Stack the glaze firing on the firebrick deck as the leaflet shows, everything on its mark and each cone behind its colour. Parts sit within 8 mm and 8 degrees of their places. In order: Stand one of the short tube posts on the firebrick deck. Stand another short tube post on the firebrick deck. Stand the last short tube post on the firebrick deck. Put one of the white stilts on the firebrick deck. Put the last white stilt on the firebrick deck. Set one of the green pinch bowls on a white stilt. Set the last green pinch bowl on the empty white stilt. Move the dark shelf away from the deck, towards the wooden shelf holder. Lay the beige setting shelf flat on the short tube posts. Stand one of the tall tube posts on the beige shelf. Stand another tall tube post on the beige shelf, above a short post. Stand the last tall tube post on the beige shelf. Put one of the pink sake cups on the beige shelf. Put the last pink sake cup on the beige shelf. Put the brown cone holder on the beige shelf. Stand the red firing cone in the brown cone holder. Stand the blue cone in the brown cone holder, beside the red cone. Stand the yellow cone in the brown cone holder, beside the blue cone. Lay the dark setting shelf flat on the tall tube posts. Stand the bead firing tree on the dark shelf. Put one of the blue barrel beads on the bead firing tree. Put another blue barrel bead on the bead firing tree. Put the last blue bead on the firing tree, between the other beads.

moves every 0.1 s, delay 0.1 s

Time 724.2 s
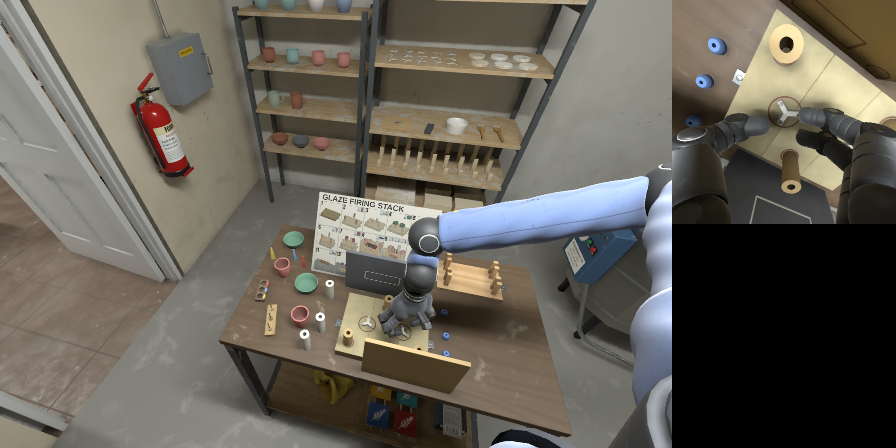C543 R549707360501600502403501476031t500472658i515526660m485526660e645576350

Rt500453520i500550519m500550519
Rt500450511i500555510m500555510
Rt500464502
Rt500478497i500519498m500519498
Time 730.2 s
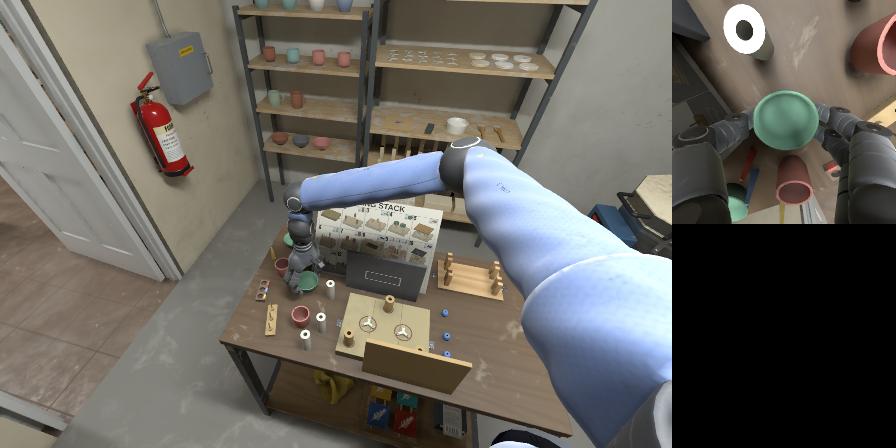C543 R473713407500600500429500430068t500454676i515545678m485545678e567583383

R508469477500492500500e516484501
R512471468499489500500e519485500
R516474466499488500500e522484499
R520479466499487499500
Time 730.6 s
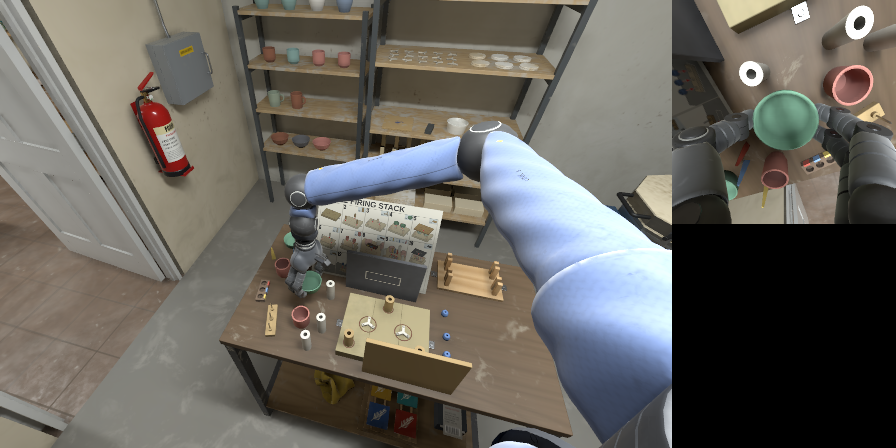C543 R478700397500600500439500421068t500454676i515545678m485545678e574575384

R527485469499487499500
R533490472499487500500
R538494475499487500500
R539496478499487499500
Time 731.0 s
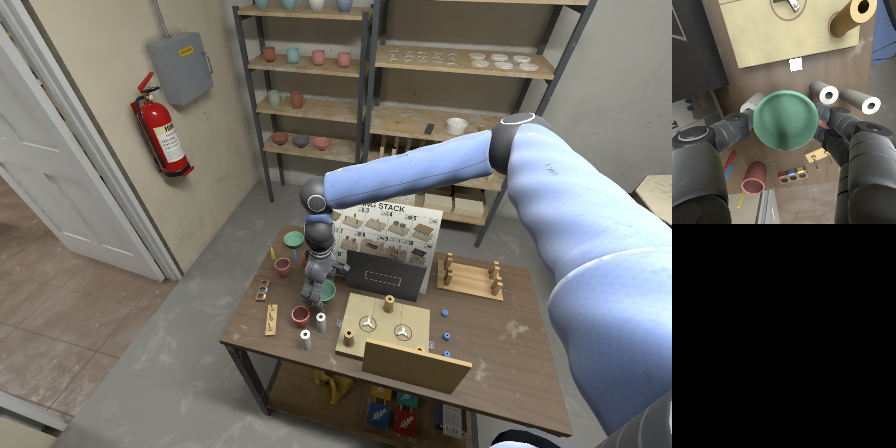C543 R490695384500600500455500411068t500454676i515545678m485545678e587570382

R540497479499487499500e537493489
R540498479499487500500e538492487
R540498479500487500500
R540501479500487500500
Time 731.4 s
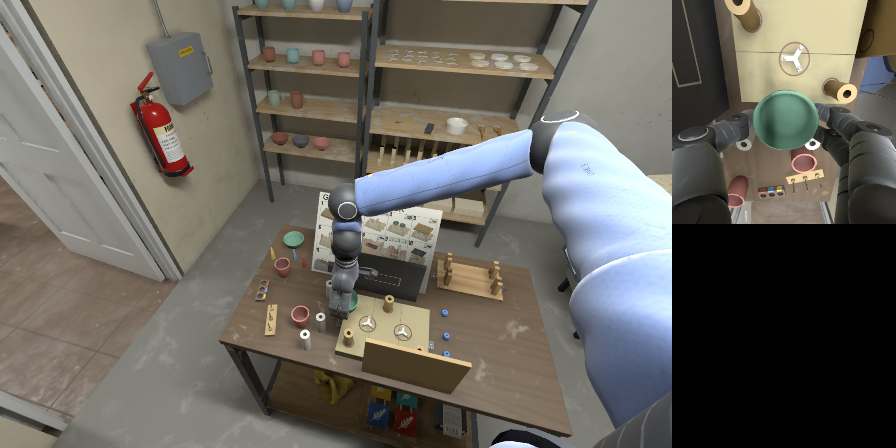C543 R507695375500600500474500404068t500454676i515545678m485545678e603567377

R535506481499489499500
R529510485499491499500
R517514491
R506515495500498500500
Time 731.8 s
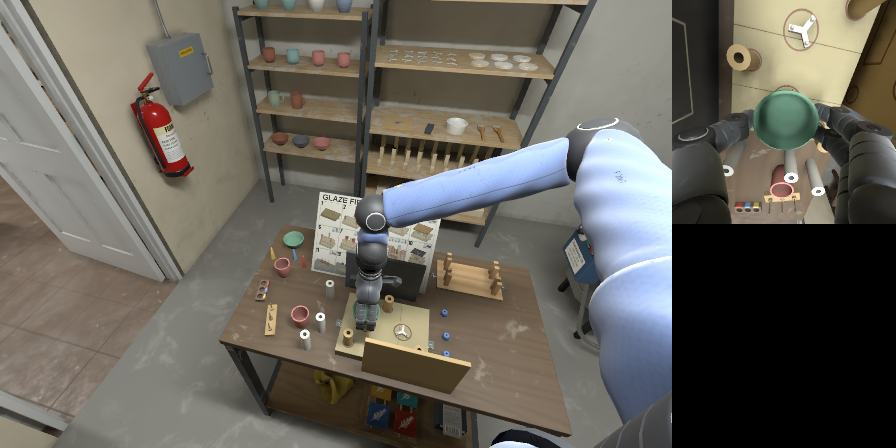C543 R522698368500600499489499401068t500454676i515545678m485545678e616568371

R501509498
R500502499
hold
hold
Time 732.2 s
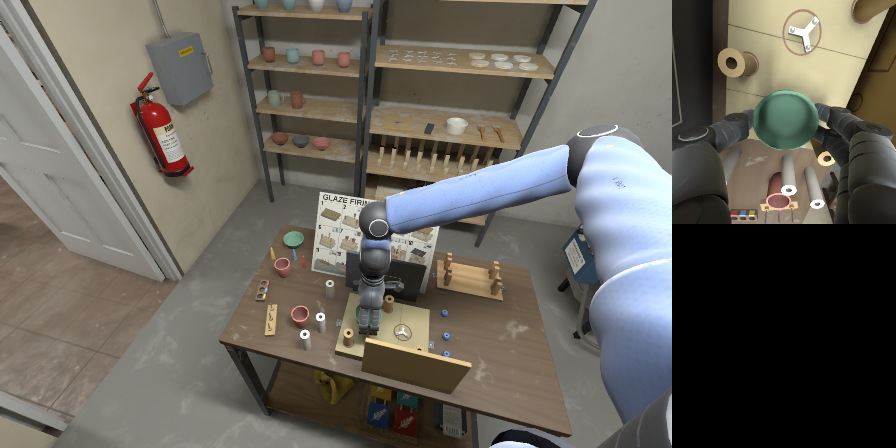C543 R523702368500600499490499401068t500454676i515545678m485545678e618570370

hold
R500500498
R500502498500499500500
R500503498
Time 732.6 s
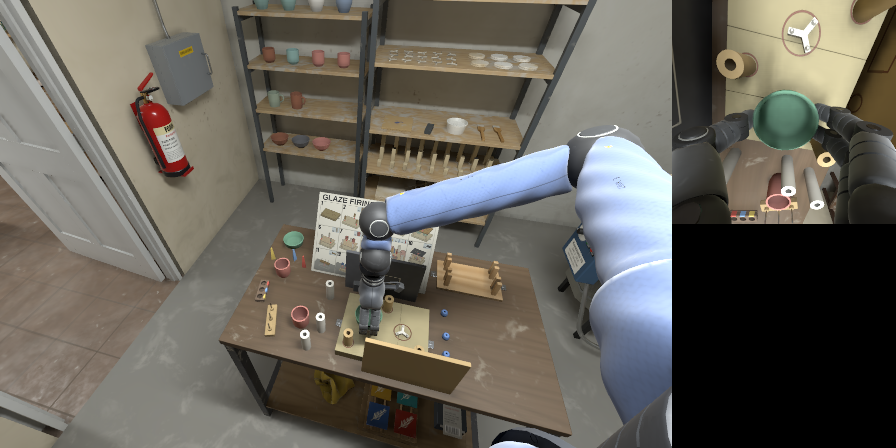C543 R523702368500600499490499401068t500454676i515545678m485545678e618571370

R500503499
R500502499
R499502498
R499501498
